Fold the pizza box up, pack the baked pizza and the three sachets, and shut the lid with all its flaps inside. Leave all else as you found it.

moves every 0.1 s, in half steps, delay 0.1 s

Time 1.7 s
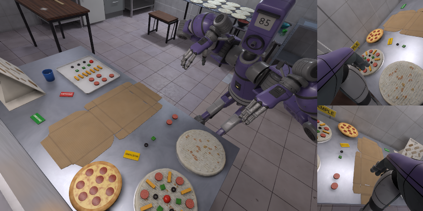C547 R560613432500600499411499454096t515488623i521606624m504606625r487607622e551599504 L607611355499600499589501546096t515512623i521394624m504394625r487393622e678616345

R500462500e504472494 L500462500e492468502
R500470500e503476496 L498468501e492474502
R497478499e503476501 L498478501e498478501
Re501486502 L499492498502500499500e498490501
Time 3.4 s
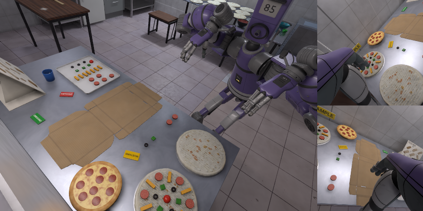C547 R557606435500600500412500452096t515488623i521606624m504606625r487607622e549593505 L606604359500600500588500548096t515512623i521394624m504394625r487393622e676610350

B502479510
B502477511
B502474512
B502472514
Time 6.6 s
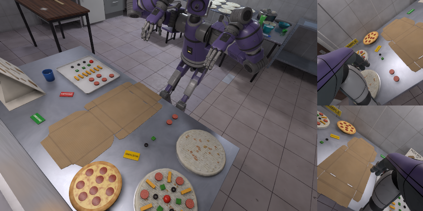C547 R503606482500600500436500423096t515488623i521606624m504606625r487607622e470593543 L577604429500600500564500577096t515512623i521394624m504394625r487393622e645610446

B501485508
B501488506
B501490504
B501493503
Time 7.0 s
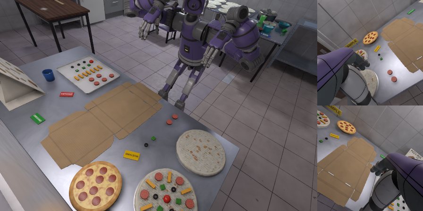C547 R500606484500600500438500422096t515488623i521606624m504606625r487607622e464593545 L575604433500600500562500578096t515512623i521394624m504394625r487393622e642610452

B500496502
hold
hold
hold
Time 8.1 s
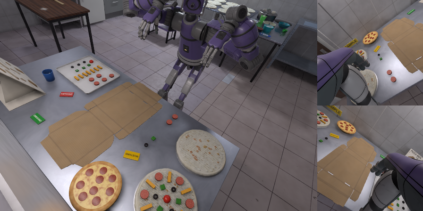C547 R499606484500600500438500422096t515488623i521606624m504606625r487607622e464593545 L574604433500600500562500578096t515512623i521394624m504395625r487393622e641610453

Li495500500m501555465r502563471
Lm502541453r502553450
Li498500500m502517465r503526454
Lr501504474
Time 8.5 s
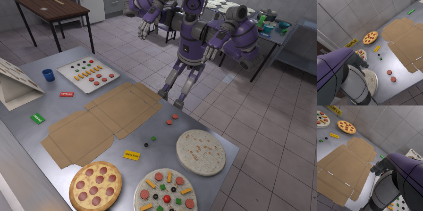C547 R499606484500600500438500422096t515488623i521606624m504606625r487607622e464593545 L574604433500600500562500578073t515512623i516395624m505452592r489456594e641610453

hold
Lr500500496
Rm500499500 Lm500500499r500500498
Ri498500500m500485500r500492501
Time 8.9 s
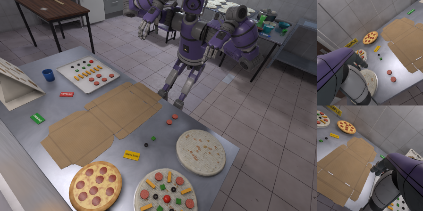C547 R499606484500600500438500422096t515488623i521606624m504606625r487607622e464593545 L574604433500600500562500578071t515512623i515394624m506457575r490460567e641610453

Ri496500500m500453485r500462496
Ri495500500m501445465r502437471
Rm502459453r502447450
Ri498500500m502483465r503474454
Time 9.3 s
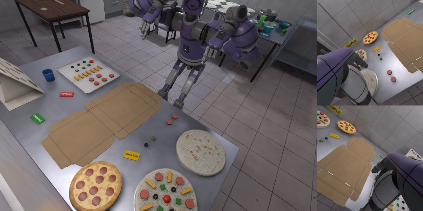C547 R499606484500600500438500422076t515488623i517605624m505553600r488552605e464593545 L574604433500600500562500578071t515512623i515394624m506457574r490460566e641610453

Rr501496473
Rr500500491
Rm500500498r500501496
R493518490500498500500m500500499e494502510 L481518498500502500500e500500500
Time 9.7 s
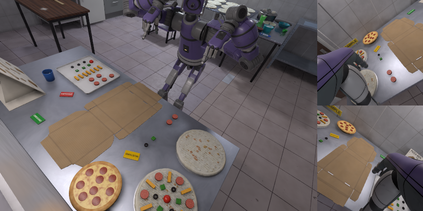C547 R499606484500600500438500422072t515488623i515605624m506544575r490540567e464593545 L574604433500600500562500578071t515512623i515394624m506457574r490460566e641610453

R479550475501496497500e486504527 L446552493503504501500e489506496
R467574463500496496500e481504535 L420576490504506500500e474518488
R462580458500494496500e482514528 L411582489504508500500e463530482
R464578457500494496500e487532515 L413580489504508500500e451536481
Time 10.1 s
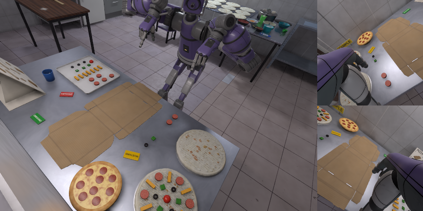C547 R494619477502600501441502419072t515488623i515606624m506544574r490541566e460595551 L559618432500600503565498576071t515512623i515394624m506457574r490460566e636614450

R465582459499494494500e489546505 L414582488504508500500e452540483
R464582457499494494500e491556500 L413584489504508503500
R465582459500494496500e494560496 L413584490504508503500
R465580459498494496500 L415582489503508501500
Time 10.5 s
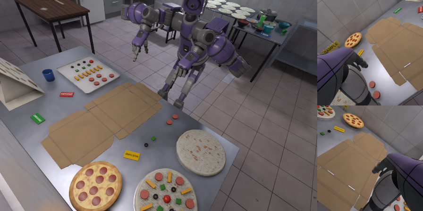C547 R486637468506600502445505417072t515488623i515606624m506544574r490541566e459606551 L541636429500600506570496571071t515512623i515394624m506457574r490460566e625622447

R465582459498494496500 L413582489503506501500e431550495
R465578459498494496500 L414580488504506503500
R467578458500494496500 L415582489505508502500
R467580458500494496500 L413584489504508500500
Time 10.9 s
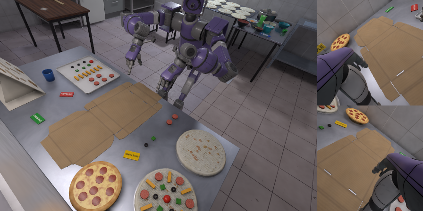C547 R479654459509600502449507414072t515488623i515606624m506544574r490541566e459616549 L522654427500599510574493567071t515512623i515394624m506457574r490460566e610631447

R465580459498494496500 L413582489503508501500
R465582459498494496500e514534482 L413582489503506501500
R466580456500494496500 L413582489503506501500
R473562466 L431564491501506502500
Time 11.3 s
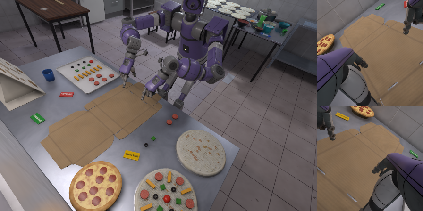C547 R472672450513599503453509412072t515488623i515606624m506544574r490541566e463624544 L503671425501599513577491563071t515512623i515394624m506457574r490460566e593638450

R486532485 L467532496
L495504498499500503500
hold
hold
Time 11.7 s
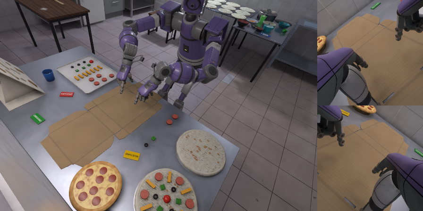C547 R470676448513599503454509412072t515488623i515606624m506544574r490541566e464626543 L499676424500599513578491562071t515512623i515394624m506457574r490460566e589639451

R500500500
hold
L501500497
hold
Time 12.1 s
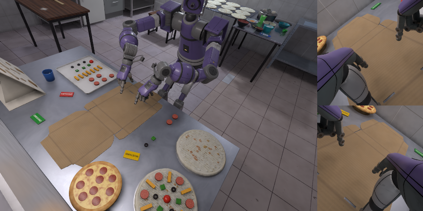C547 R470676448513599503454509412072t515488623i515606624m506544574r490541566e464626543 L499676424500599513578491562071t515512623i515394624m506457574r490460566e590639451

hold
hold
R503534501 L501532502
R505564502 L503562501
R505562502 L503562501
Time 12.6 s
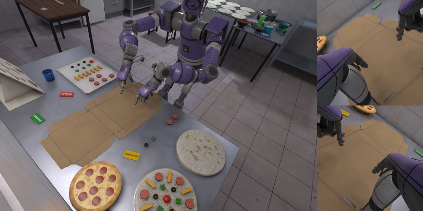C547 R470681448513599503453509412072t515488623i515606624m506544574r490541566e465629543 L499680424500599513578491562071t515512623i515394624m506457574r490460566e590642452

R500538500 L502540499
R500528500 L501528502
R503518501 L501520502
R508518507 L508518507
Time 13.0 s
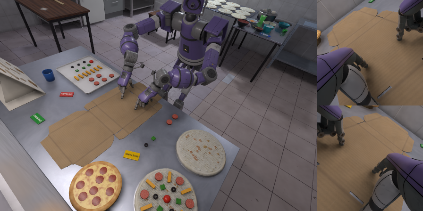C547 R471687448513599503454508412072t515488623i515606624m506544574r490541566e465632543 L499687424500599513578492562072t515512623i515394624m506457574r490460566e590645453

R515516513 L517516512
R526514523503498496500e490500516 L529514524i501503501e533506495
R541512534i502494502 L541512536505498496500i501507503e547506495
R548510539505496497500i502491504 L548510541i501511504
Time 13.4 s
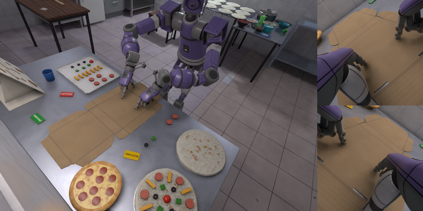C547 R474688451512599500454506412075t515488623i514613620m506544574r490541566e463633547 L503689427498599512578494562076t515512623i515385620m506457574r490460566e598647453

R548510539i502488505 L551510542505498496500i501514505
R545510538505496497500i502487505 L548510541i500515506
R542510537i502486505 L545510538504498494500i500515506
R537510531i502486505 L538512533504498494500i500515505
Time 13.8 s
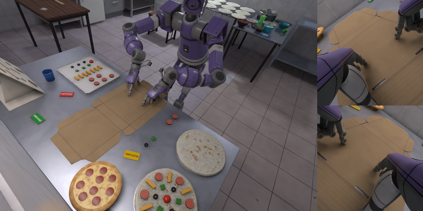C547 R482688458512599500455506411075t515488623i514611621m506544574r490541566e462634551 L512688435498599512577494563074t515512623i516388621m506457574r490460566e606648453

R525512524507498497500i502486505 L528512522i500516505
R513512514 L517514512
Ri502487504 Li500510503
Ri501487504 L506516504505498493500
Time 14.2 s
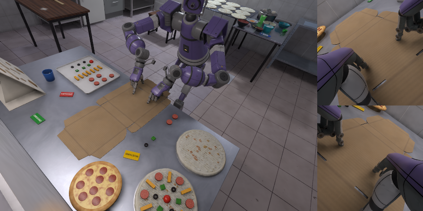C547 R487688462512599501456506410072t515488623i515607623m506544574r490541566e461634553 L517688439497599511577495564070t515512623i515398625m506457574r490460566e612648453

Li500506502
Li500506502
R504514505 Li500506502
R505516506505498497500 L508518507i500505502
R509518509 L511520510
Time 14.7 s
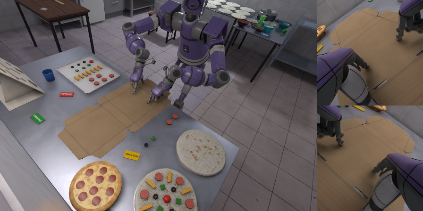C547 R488688462512599500456506410072t515488623i516606624m506544574r490541566e461635553 L517688439497599511576495565070t515512623i516397625m506457574r490460566e612648453

R514518515507496497500 L517520516505498493500i500506502
R516516519508494498500 L518518520505496493500
R515516517i502486504 L518516518505496493500
R511516515 L513516514i500512504
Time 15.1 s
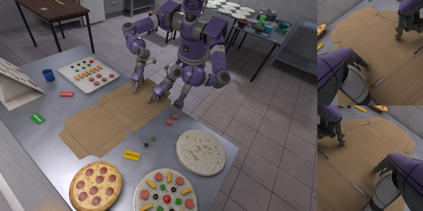C547 R489688464512599500458505409072t515488623i515607623m506544574r490541566e461635554 L519688442497599511575495566073t515512623i515391622m506457574r490460566e614649454

R507516510507498497500 Li500513504
Ri501486504 L507516505i500514504
Li500515505
Ri501485504 Li500516505
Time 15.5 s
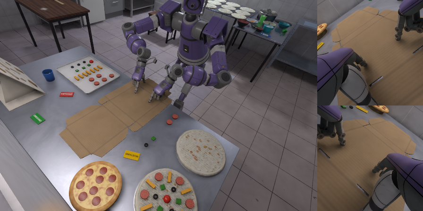C547 R490688465511599500459505409072t515488623i515607623m506544574r490541566e460635555 L520688443497599511575495566074t515512623i515390622m506457574r490460566e615649454

R503512507509498496500t500503501i500489504 L505510502t500497501i500513505
R498488505505490497500t500508502i500489503 L506486495503510496500t500492502i500514504
R489462505502482499500t500512501i500487502e486468513 L507462488502520499500t500488501i500515503
R479462501496472500500t500512500i500490500 L504462476498532505500t500488500i500510500
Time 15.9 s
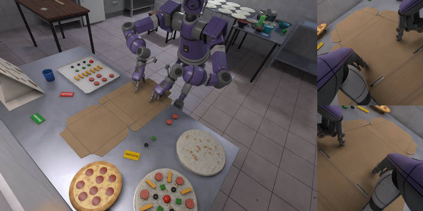C547 R490687465512599501462506408066t515491624i515600625m506544574r490541566e460634555 L521687443498599512577494564066t515509624i515399625m506457574r490460566e616648454

R471482500491464500500t500509498 L501482471496540511500t500491498i500503498
R467498500489462501500t500509493i500492490 L504498467497542512500t500492493
R466500498487460502500t500512486i500489484 L503500465497544512500t500489485i500506490
R469500499487462502500t501510485i501490484 L503500465494542512500t501490485i501511483
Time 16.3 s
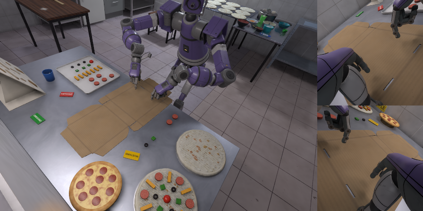C547 R483682465511599497489498401041t515508620i515584621m506544574r490541566e456630563 L521682436493599511593502537044t516493620i515410625m506457574r490460566e620644452

R468502502487462502500t500503491i500498492 L502500468494542512500t500496491i501510484
R467500500486460502500t499500497i499501500 L504500467495544513500t500497495i500502492
R467500500486460502500t500504499i500498501m500500499r500500499 L502500468495542513500t499499499i499499501
R467500500486460502500t500502498i500498498m500500501r500499500 L503502465494544512500t500494499i500504501m500500498r500500498
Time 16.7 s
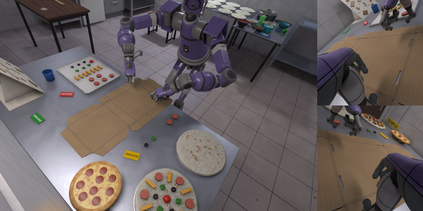C547 R477682465511599491514490401032t516514609i516579609m506544574r490541566e456630566 L522682429488599510599511510031t516485608i516422608m506457574r490460566e620643452

R469502499486460502500t500502500i500497499m500500499 L503502465494544512500t500499500i500502499m499500500r500500499
R471502499487462502500t501505499i501495498m500500497r500500497 L502502468494542512500t500497500i501505497m500500499r500500499
R469500499487462502500t500500499i500500499m499500500r500501500 L502500466493542512500t500502499i500499498m500500501r500500501
R467500500486460502500m500500501r500500501 L503502465493544514500
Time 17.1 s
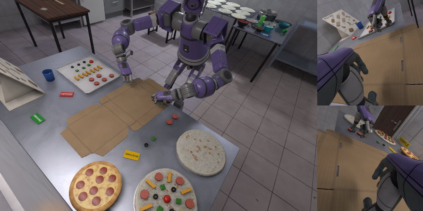C547 R469682465514598484545480413025t516519608i516574608m506544572r490540564e458635564 L522682421482598511594521474025t516482607i516425608m506457573r490460565e609644451

R471502499487462502500m500500502r500500502 L503502470494540512500
R479502499492476502500 L502500481496526506500
hold
hold
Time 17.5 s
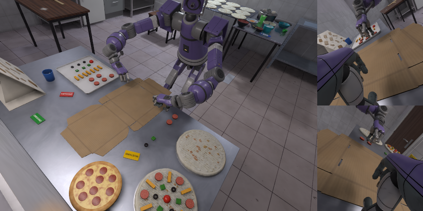C547 R464682464517596480562474426028t516517607i516577608m506544574r490540566e460637559 L522682416477596513584526452028t516483607i516423607m506457574r490460566e599641450

hold
L499502498
hold
R504508503 L502510504
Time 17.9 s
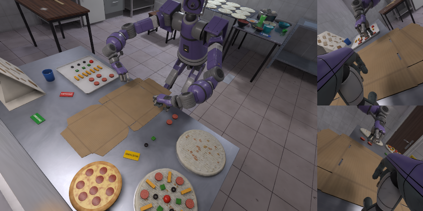C547 R464682464517597480562474426028t516517607i516577608m506544574r490540566e460637559 L523682416478597513584526452028t516483607i516423607m506457574r490460566e599641450

R509524509 L509524509
R508534512e499510512 L509534509
R504532505 L504534505
R502528499 L500528500
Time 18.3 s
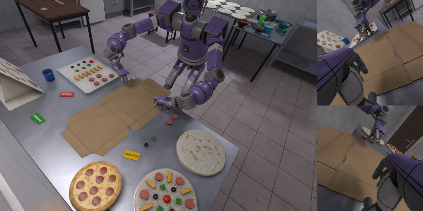C547 R466686466517597480562474426028t516517607i516577608m506544574r490540566e460639561 L524686417478597513584526452028t516483607i516423607m506457574r490460566e601643451

R503524496 L498522501
R503514496 L495514504
R505506497 L495508504
R508506494 L493506508e502498499
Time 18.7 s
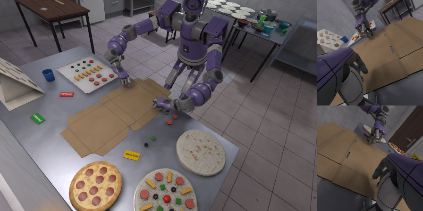C547 R466691465517597480562474426028t516517607i516577608m506544574r490540566e461641560 L523691418478597513584526452028t516483607i516423607m506457574r490460566e600645452

R513504489 L487506511
R514504487t501499500 L484506512
R515504486 L483504515
R517502485500500500500 L482504518t501499500
